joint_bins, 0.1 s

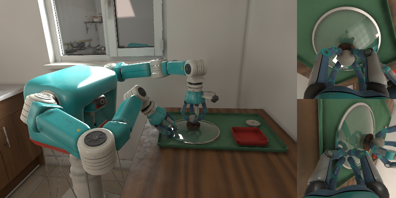R joints 80 41 -59 123 -132 84 -62, 491 -35 27, 59 32 -74, 77 -49 41, 13, tips 0 -14 123, 13 0 123, 0 13 123, -13 0 123. L joints 107 17 -69 47 -87 99 -19, 575 14 61, 0 1 -100, 33 -95 -1, 35, tips 0 23 122, 23 0 122, 0 -25 123, -24 0 122. Torso joints 247. Base. Camera 640 -792 433, -29 90 -33, 95 30 -4

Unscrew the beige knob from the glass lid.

128 128 128 128 128 128 128 27 128 128 128 128 128 128 128 128 128 127 128 128 128 128 127 128 129 127 173 39 128 127 128 127 128 128 128 129 128 129 128 128 128 128 128 128
